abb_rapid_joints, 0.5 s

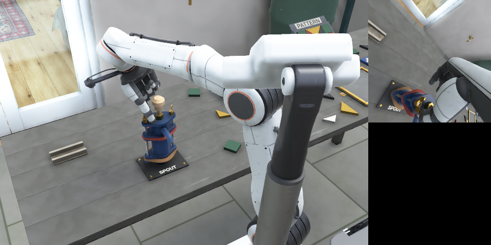R joints -21 11 88 -55 86 9, 595 95 206, -31 -30 -90, 94 -26 -24, 51, tips 21 16 176, 21 116 179, 9 62 105, -14 58 93, -31 55 84. Torso joints 405. Base. Camera -329 465 944, 69 -37 -62, -48 -88 0
MoveAbsJ [-20.9,11.5,88.5,-55.3,86.1,8.9], vmax, fine, tool0;
g_MoveTo 51.2;
Set_thumb [20.7,16.4,176.3];
Set_index [21.0,116.2,178.5];
Set_middle [8.8,61.7,105.2];
Set_ring [-13.8,57.6,93.4];
Set_little [-30.6,55.2,84.1];
Set_torso [405.2];
Set_base [0.0,0.0,0.0];

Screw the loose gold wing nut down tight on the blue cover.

MoveAbsJ [-23.4,15.7,83.0,-55.9,88.3,9.1], vmax, fine, tool0;
g_MoveTo 51.0;
Set_thumb [22.4,16.9,177.2];
Set_index [20.9,116.2,178.6];
Set_middle [8.8,61.7,105.3];
Set_ring [-13.9,57.6,93.7];
Set_little [-29.6,55.1,84.9];
Set_base [-0.1,0.0,0.0];
